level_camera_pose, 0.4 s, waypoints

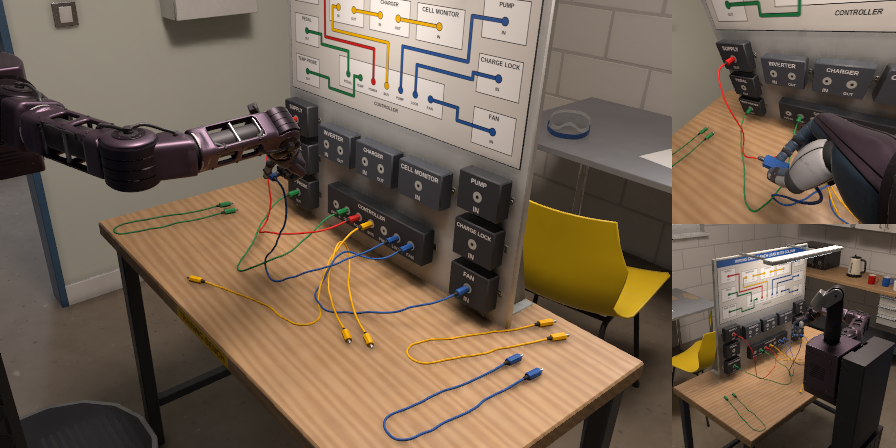R -131 506 1233, -54 75 38, 73 20 65, 3, tips 14 28 105, 13 50 105, 6 37 52, -8 36 47, -18 35 43. Base. Camera 1568, 0 45 89, 100 0 0
R467627558446575538573520565003t500500500i500500500m500500500r500500500l500500500 B500500500

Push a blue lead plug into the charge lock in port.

R467627558446575538573520565001t501511497i501491497r500499501l501499501 B516397500
